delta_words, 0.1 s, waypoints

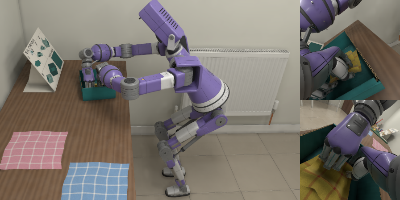R -304 1026 1695, 0 100 0, 25 0 -97, 14, tips 15 34 123, 21 64 125, 4 64 125, -12 61 122. L -229 1025 1709, 0 100 0, 25 0 -97, 18, tips 15 -31 124, 21 -64 125, 4 -64 125, -12 -63 122. Base. Camera 1051, 3 54 84, 100 -6 0

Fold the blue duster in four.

R near 1 tipaway 0 close 7t500506499i500497500m500499500r500498500 L up 1 tipaway 0 close 10t501492498i500502499m500501500r500503500 B500500500
